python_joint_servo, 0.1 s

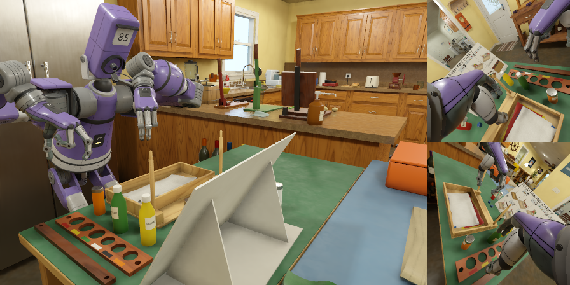R joints 114 84 -58 111 106 -75 -13, 462 -320 205, 0 1 -100, 76 66 1, 76, tips 15 1 124, 23 92 125, 6 92 125, -10 40 66. L joints 127 9 -68 97 66 -91 52, 507 -115 229, 0 1 -100, -86 51 1, 42, tips 15 -19 125, 24 -75 125, 6 -75 125, -10 -40 66. Torso joints 322. Base. Camera 1182 -631 424, -60 76 -26, 78 62 1
right.servo_j([1.991, 1.466, -1.015, 1.929, 1.850, -1.309, -0.221])
right.gripper.move(0.076)
right.move_thumb(0.015, 0.001, 0.124)
right.move_index(0.023, 0.092, 0.125)
right.move_middle(0.006, 0.092, 0.125)
right.move_ring(-0.010, 0.040, 0.066)
left.servo_j([2.215, 0.161, -1.187, 1.690, 1.148, -1.586, 0.914])
left.gripper.move(0.042)
left.move_thumb(0.015, -0.019, 0.125)
left.move_index(0.024, -0.075, 0.125)
left.move_middle(0.006, -0.075, 0.125)
left.move_ring(-0.010, -0.040, 0.066)
torso.move(0.322)
base.move(0.000, 0.000, 0.000)

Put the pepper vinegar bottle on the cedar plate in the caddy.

right.servo_j([1.967, 1.449, -1.002, 1.745, 1.961, -1.402, -0.542])
right.move_thumb(0.015, 0.002, 0.125)
right.move_index(0.023, 0.093, 0.125)
right.move_middle(0.006, 0.093, 0.125)
right.move_ring(-0.010, 0.040, 0.065)
left.servo_j([2.214, 0.034, -1.192, 1.486, 1.141, -1.496, 0.763])
left.move_thumb(0.015, -0.018, 0.125)
left.move_ring(-0.010, -0.040, 0.065)
